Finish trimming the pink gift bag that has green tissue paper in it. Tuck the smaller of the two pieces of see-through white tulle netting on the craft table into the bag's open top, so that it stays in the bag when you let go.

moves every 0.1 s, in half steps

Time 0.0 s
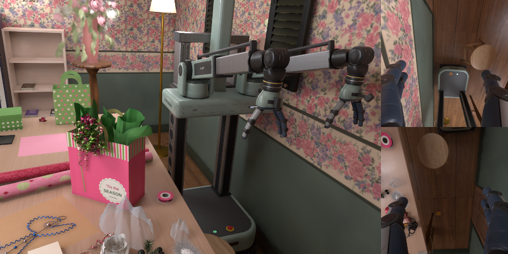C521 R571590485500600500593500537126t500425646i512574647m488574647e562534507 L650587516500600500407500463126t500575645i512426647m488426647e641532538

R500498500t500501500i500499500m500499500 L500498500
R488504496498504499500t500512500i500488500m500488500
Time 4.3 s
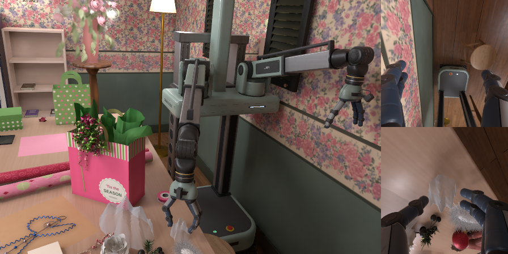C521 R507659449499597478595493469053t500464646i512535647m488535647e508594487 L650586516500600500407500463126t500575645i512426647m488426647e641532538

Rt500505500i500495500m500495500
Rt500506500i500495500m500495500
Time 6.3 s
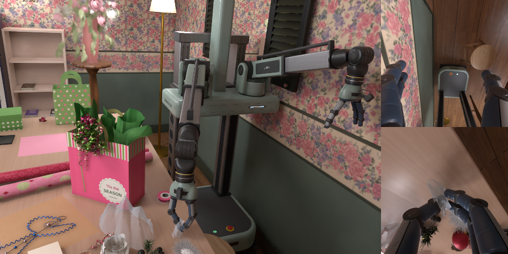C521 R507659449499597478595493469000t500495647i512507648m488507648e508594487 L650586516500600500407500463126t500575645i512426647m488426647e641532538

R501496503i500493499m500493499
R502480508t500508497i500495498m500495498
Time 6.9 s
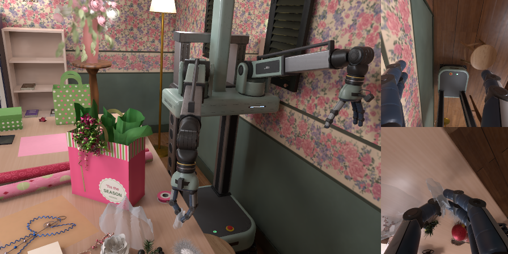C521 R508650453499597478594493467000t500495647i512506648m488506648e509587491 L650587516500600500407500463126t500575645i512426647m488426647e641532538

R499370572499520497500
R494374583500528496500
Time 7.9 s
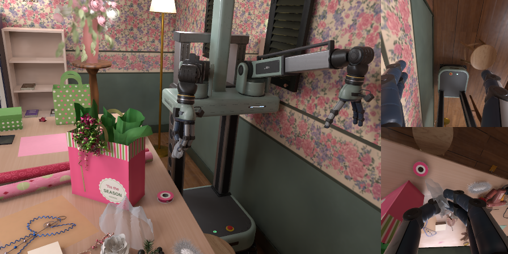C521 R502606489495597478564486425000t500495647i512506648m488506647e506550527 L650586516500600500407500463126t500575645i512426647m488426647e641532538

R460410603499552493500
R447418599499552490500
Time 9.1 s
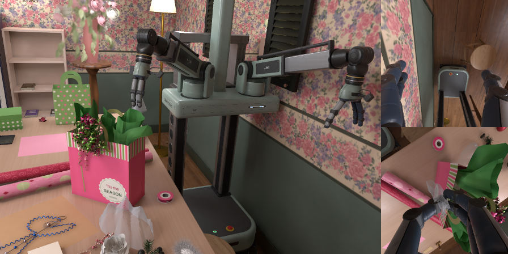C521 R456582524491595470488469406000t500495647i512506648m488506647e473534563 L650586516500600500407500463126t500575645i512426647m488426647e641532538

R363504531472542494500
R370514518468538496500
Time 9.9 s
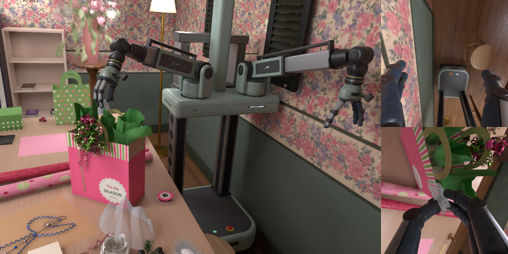C521 R422588527482582445458443429000t500495647i512506648m488506647e451544576 L650586516500600500407500463126t500575645i512426647m488426647e641532538

hold
hold
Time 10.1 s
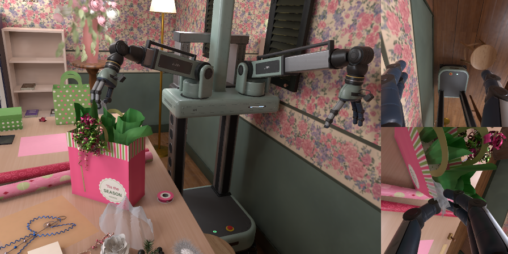C521 R420588526480580444457441431000t500495647i512506648m488506647e451546577 L650586516500600500407500463126t500575645i512426647m488426647e641532538

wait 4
R501498498
hold
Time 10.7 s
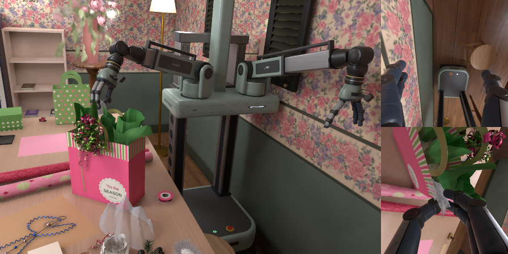C521 R420589526480580443457441431000t500495647i512506648m488506647e451546577 L650586516500600500407500463126t500575645i512426647m488426647e641532538

hold
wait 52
R499508488
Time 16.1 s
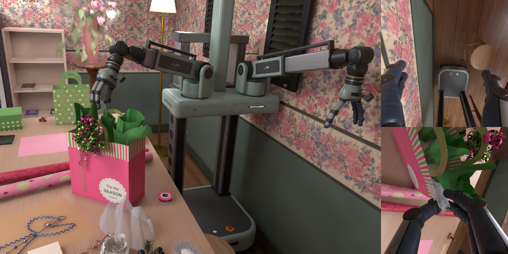C521 R420589526480580443457441431000t500495647i512506647m488506647e451546577 L650586516500600500407500463126t500575645i512426647m488426647e641532538

R498518478
R497530469
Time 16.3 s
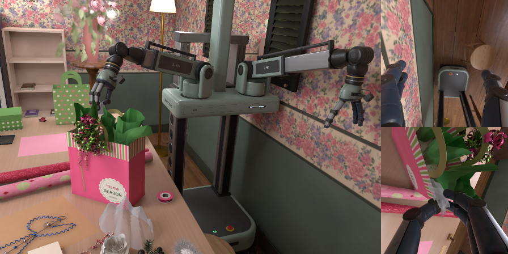C521 R420590524480580443457441431000t500495647i512506647m488506647e450547576 L650586516500600500407500463126t500575645i512426647m488426647e641532538

R496538466500502500500
R497544469
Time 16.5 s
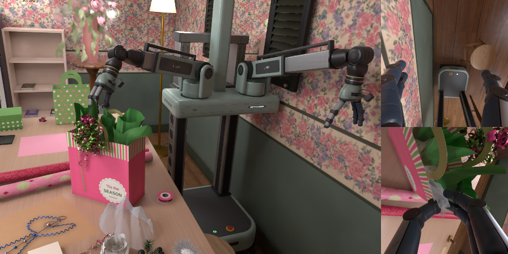C521 R419593521480580444457441432000t500495647i512506647m488506647e450549573 L650586516500600500407500463126t500575645i512426647m488426647e641532538

R501548473
R502546480501500498500
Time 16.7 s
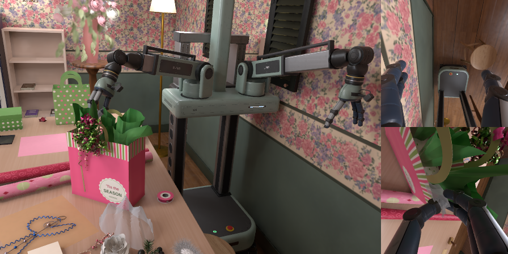C521 R419597519480580444457441432000t500495647i512506647m488506647e450552571 L650586516500600500407500463126t500575645i512426647m488426647e641532538

R505544487
R505534491
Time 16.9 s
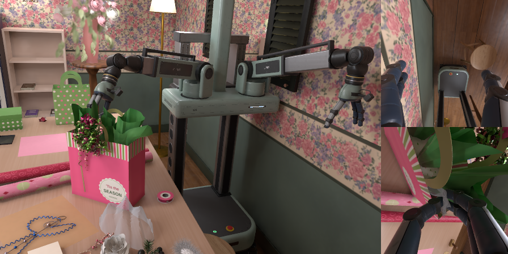C521 R420601518480580444457442431000t500495647i512506647m488506647e449554570 L650586516500600500407500463126t500575645i512426647m488426647e641532538

R506528494
R503516495
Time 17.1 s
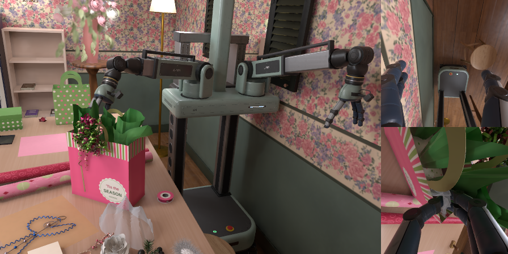C521 R420603518480580444457442431000t500495647i512506647m488506647e450556570 L650586516500600500407500463126t500575645i512426647m488426647e641532538

hold
hold
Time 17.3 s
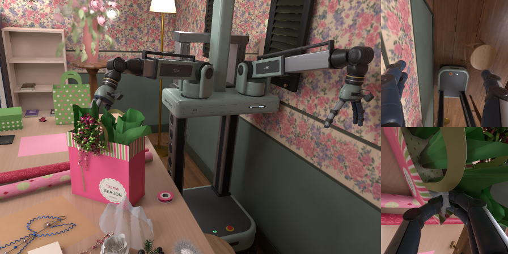C521 R420604518480580444457442431000t500495647i512506647m488506647e450557569 L650586516500600500407500463126t500575645i512426647m488426647e641532538

hold
R502500501
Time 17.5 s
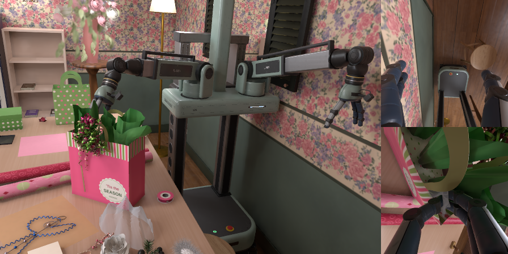C521 R420604517480580444457442431000t500495647i512506647m488506647e450557569 L650586516500600500407500463126t500575645i512426647m488426647e641532538

hold
hold
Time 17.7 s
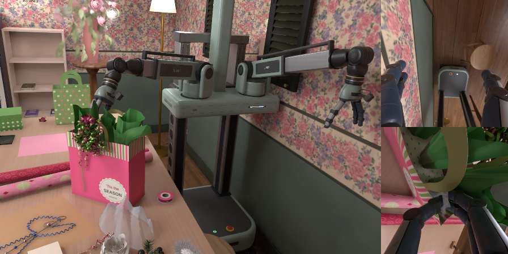C521 R420604518480580444457442431000t500495647i512506647m488506647e450557569 L650586516500600500407500463126t500575645i512426647m488426647e641532538

hold
R500496500502500501500
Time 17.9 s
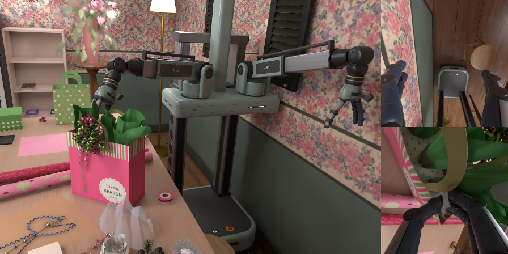C521 R420604518480581444457442431000t500495647i512506647m488506647e450557569 L650586516500600500407500463126t500575645i512426647m488426647e641532538

R500494500t500509495i500494497m500494497
R500492500t500496498i500504499m500504499
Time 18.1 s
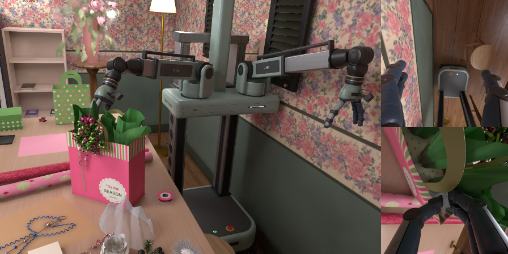C521 R420603518480581445457442431000t500495646i512506647m488506647e450557569 L650586516500600500407500463126t500575645i512426647m488426647e641532538

R500492500t500487499i500511499m500511499
R500490500t500485500i500513500m500512500
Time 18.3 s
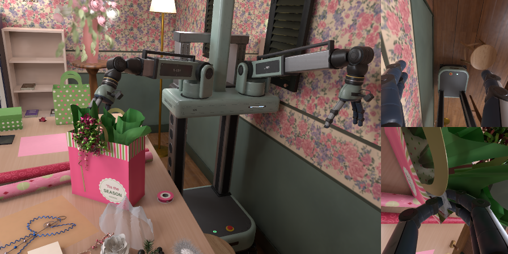C521 R420603518480581445457442431004t500490645i512511646m488511646e450557569 L650586516500600500407500463126t500575645i512426647m488426647e641532538

R500490500t500485500i500510500m500510500
R500490500t500488500
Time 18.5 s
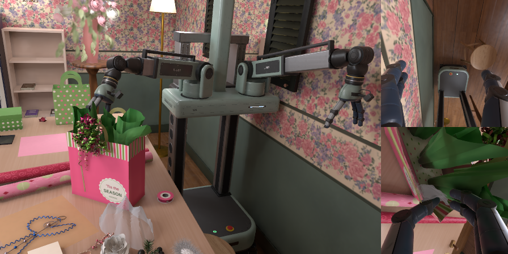C521 R420602518480581445457442431019t500481645i512517647m488517646e450556569 L650586516500600500407500463126t500575645i512426647m488426647e641532538

R500492500i500501500m500502500
R502490501
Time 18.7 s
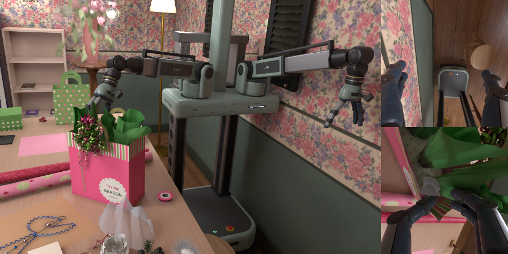C521 R420602518480581445457442431024t500477645i512518647m488518646e450556569 L650586516500600500407500463126t500575645i512426647m488426647e641532538

R502488501
R503482506t500500501
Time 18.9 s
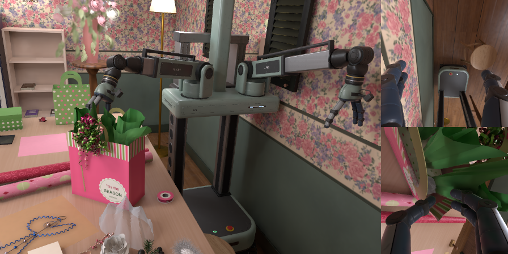C521 R420601518480581445457442431025t500476645i512518647m488518646e450555569 L650586516500600500407500463126t500575645i512426647m488426647e641532538

R505474512t500501501
R507460520503500499500t500502501
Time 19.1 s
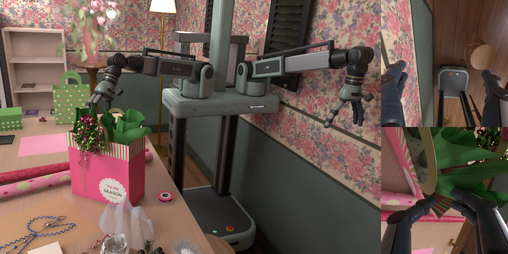C521 R420599519480581445457442431024t500477646i512518647m488518647e450554570 L650586516500600500407500463126t500575645i512426647m488426647e641532538

R511444526505500498500t500504500
R513426534511500497500
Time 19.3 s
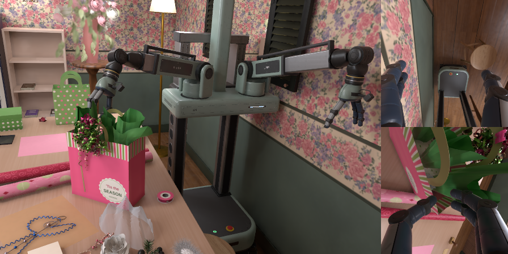C521 R421595521480582446457443430022t500479646i512518647m488518647e450551571 L650586516500600500407500463126t500575645i512426647m488426647e641532538

R515412540514500496500
R516404545517500493500t500502500
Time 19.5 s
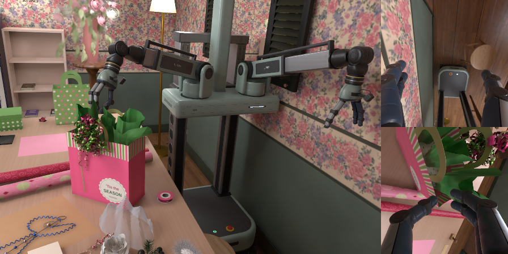C521 R422588524481584449456447428021t500480646i512518647m488518647e451545572 L650586516500600500407500463126t500575645i512426647m488426647e641532538

R518400546520500493500t500501500
R516410543520500493500
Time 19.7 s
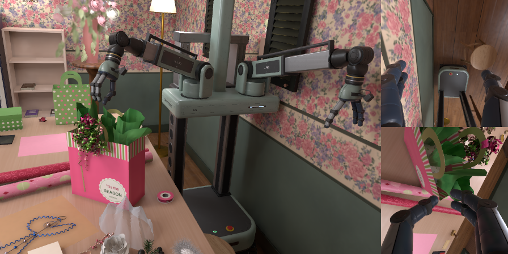C521 R424580528483587453455451425020t500481646i512518647m488518647e451538572 L650586516500600500407500463126t500575645i512426647m488426647e641532538

R512424536517500493500
R509450525
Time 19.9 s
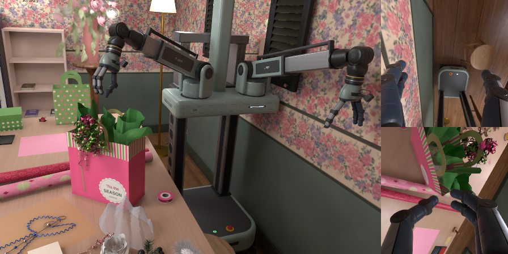C521 R425575531485589457454455423020t500481646i512518647m488518647e451531572 L650586516500600500407500463126t500575645i512426647m488426647e641532538

hold
R503488506503500499500
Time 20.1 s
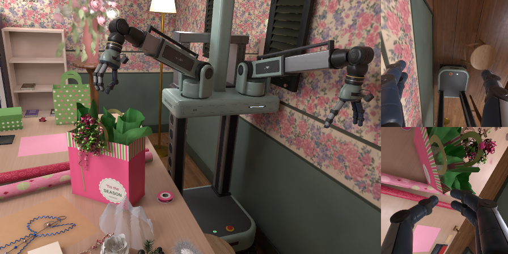C521 R425573532485590459454457423020t500481646i512518647m488518647e451528573 L650586516500600500407500463126t500575645i512426647m488426647e641532538

R502494501
hold
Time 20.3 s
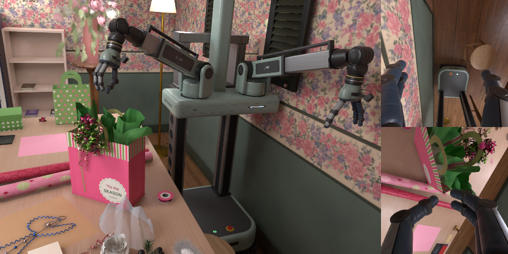C521 R425573532485590459454457422020t500481646i512518647m488518647e451528573 L650586516500600500407500463126t500575645i512426647m488426647e641532538

hold
hold
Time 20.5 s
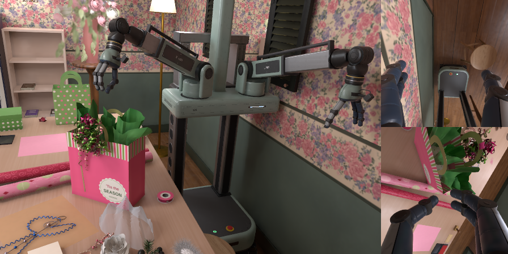C521 R425573532485590459454457422020t500481646i512518647m488518647e450528572 L650586516500600500407500463126t500575645i512426647m488426647e641532538

hold
hold
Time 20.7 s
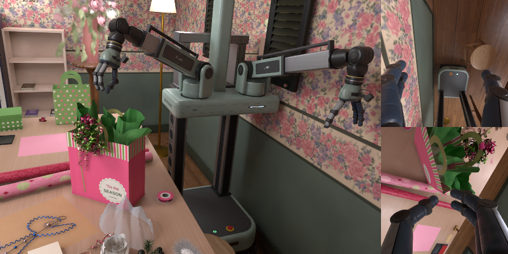C521 R425573532485590459454457422020t500481646i512518647m488518647e450528572 L650586516500600500407500463126t500575645i512426647m488426647e641532538

hold
hold
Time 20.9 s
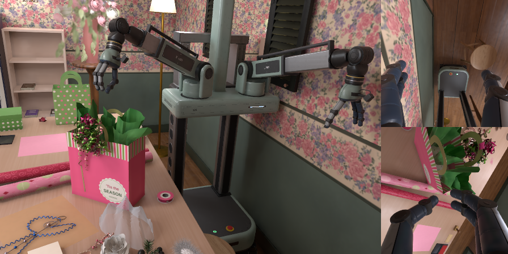C521 R425573532485590459454457422020t500481646i512518647m488518647e450528572 L650586516500600500407500463126t500575645i512426647m488426647e641532538

hold
hold
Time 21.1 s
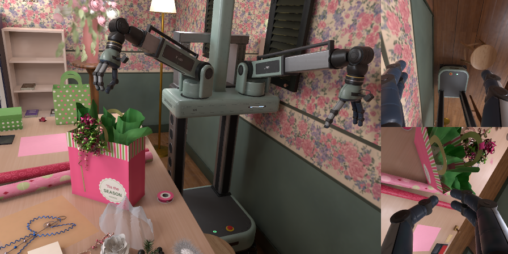C521 R425573532485590459454457422020t500481646i512518647m488518647e450528572 L650586516500600500407500463126t500575645i512426647m488426647e641532538

hold
hold
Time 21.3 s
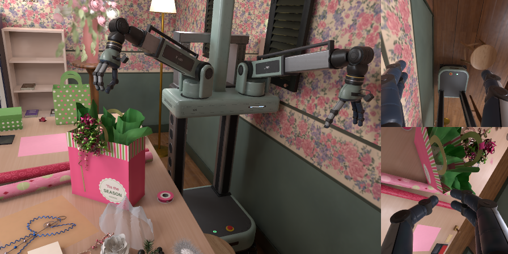C521 R425573532485590459454457422020t500481646i512518647m488518647e450528572 L650586516500600500407500463126t500575645i512426647m488426647e641532538

hold
hold
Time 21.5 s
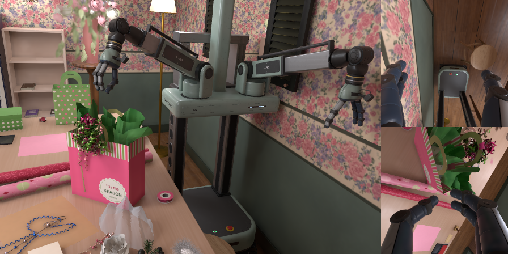C521 R425573532485590459454457422020t500481646i512518647m488518647e450528572 L650586516500600500407500463126t500575645i512426647m488426647e641532538

hold
hold
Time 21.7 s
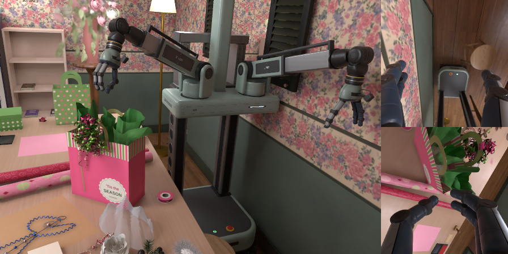C521 R425573532485590459454457422020t500481646i512518647m488518647e450528572 L650586516500600500407500463126t500575645i512426647m488426647e641532538

done
